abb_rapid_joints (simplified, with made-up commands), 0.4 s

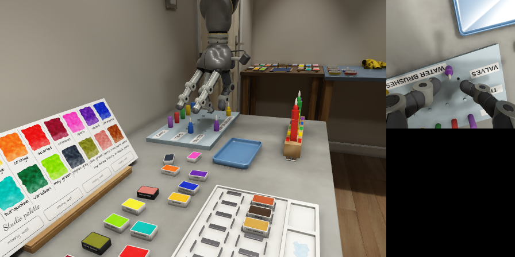R joints -26 45 10 99 -18 42 -81, 523 329 97, -2 5 -100, -33 94 5, 28, tips 0 -27 176, 30 125 157, 0 25 178, -30 124 157. Torso joints 829. Base. Camera -135 738 302, 84 -42 -34, -46 -89 -4
MoveAbsJ [-26.2,44.6,10.1,99.0,-17.9,42.3,-81.2], v10, fine, tool0;
g_MoveTo 28.5;
Set_thumb [0.0,-27.0,176.2];
Set_index [30.3,124.6,157.1];
Set_middle [0.0,24.8,178.0];
Set_ring [-30.3,124.2,157.1];
Set_torso [829.3];
Set_base [0.0,0.0,0.0];

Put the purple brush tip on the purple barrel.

MoveAbsJ [-26.4,47.3,9.8,98.9,-17.5,38.9,-79.8], v80, fine, tool0;
g_MoveTo 28.7;
Set_thumb [0.0,-27.1,176.1];
Set_index [30.3,123.9,157.8];
Set_middle [0.0,24.9,178.0];
Set_ring [-30.3,123.9,157.2];
